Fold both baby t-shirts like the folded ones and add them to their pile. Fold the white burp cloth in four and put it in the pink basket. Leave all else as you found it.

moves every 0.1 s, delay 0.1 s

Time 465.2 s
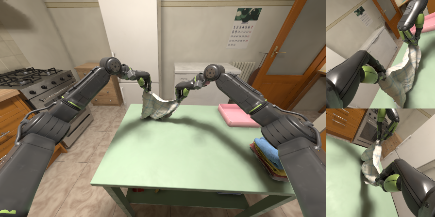C536 R521576380485598510419482557000t514545623i522549625m504549626r487547622l472549609e588559305 L478564391523595523434532432000t515461625i522449626m507450626r487453622l472451609e412559309

R509470488502487502500 L499481480499498501500
R508472486501487502500 L500482479
R507473486500487502500 L501482479499498501500
R507473485500487502500 L501484478499498501500
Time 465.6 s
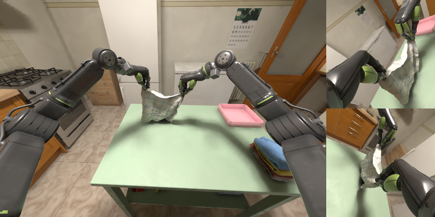C535 R525564375480598509411478539000t514545623i522549625m504550626r487547622l472549609e589555305 L477556382521595522435531430000t515461625i522449626m507450626r487453622l472451609e407555306

R506473484501487502500 L502485476498498502500
R505474482501486502500 L502485475498498502500
R505476482500486501500 L504487475498498501500
R504480485500489501500 L503489479
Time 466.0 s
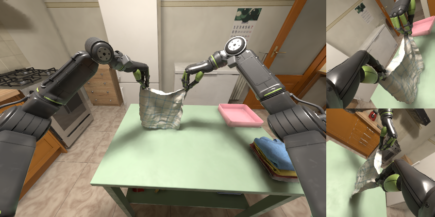C535 R527553369476597505405475520000t514545623i522549625m504550627r487547622l472549609e588551305 L478550372518596521437528427000t515461625i522449626m507450626r487453622l472451609e405551305

R502486489500493501500 L502492484499499501500
R501492494500496501500 L501496491
hold
hold
